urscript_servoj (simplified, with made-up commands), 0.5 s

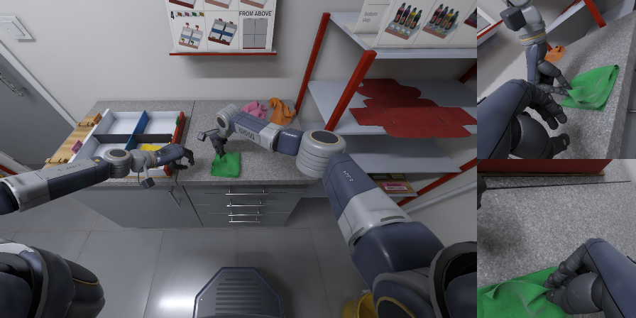R joints -8 74 -87 35 75 -56 8, 609 80 36, -19 -15 -97, 77 58 -24, 0, tips 13 40 125, 23 48 125, 2 47 125, -10 42 56, -22 41 51. L joints 66 84 -121 90 -14 19 85, 515 200 78, 24 -29 -93, -59 71 -38, 12, tips 15 -33 124, 24 -60 125, 6 -60 125, -10 -40 66, -22 -39 60. Torso joints 650. Base. Head 0 52. Camera 110 2 634, 61 0 -79, 0 -100 0
right: servoj([-0.1423, 1.2992, -1.5173, 0.6155, 1.3094, -0.9803, 0.1467])
right: rq_move(255)
right: set_thumb([0.013, 0.040, 0.125])
right: set_index([0.023, 0.048, 0.125])
right: set_middle([0.002, 0.047, 0.125])
right: set_ring([-0.010, 0.042, 0.056])
right: set_little([-0.022, 0.041, 0.051])
left: servoj([1.1459, 1.4644, -2.1081, 1.5758, -0.2421, 0.3291, 1.4841])
left: rq_move(224)
left: set_thumb([0.015, -0.033, 0.124])
left: set_index([0.024, -0.060, 0.125])
left: set_middle([0.006, -0.060, 0.125])
left: set_ring([-0.010, -0.040, 0.066])
left: set_little([-0.022, -0.039, 0.060])
set_torso([0.650])
set_base([0.000, 0.000, 0.0000])
set_head([-0.0004, 0.9076])

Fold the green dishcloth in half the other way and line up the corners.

right: servoj([-0.2120, 1.3051, -1.4675, 0.4805, 1.3673, -0.9859, -0.0355])
right: set_thumb([0.017, 0.060, 0.117])
right: set_index([0.020, 0.039, 0.121])
right: set_middle([0.005, 0.038, 0.120])
right: set_ring([-0.010, 0.044, 0.055])
right: set_little([-0.022, 0.042, 0.051])
left: servoj([1.1455, 1.4646, -2.1082, 1.5765, -0.2422, 0.3282, 1.4842])
left: rq_move(225)
left: set_little([-0.021, -0.039, 0.060])
set_base([0.000, 0.000, -0.0001])
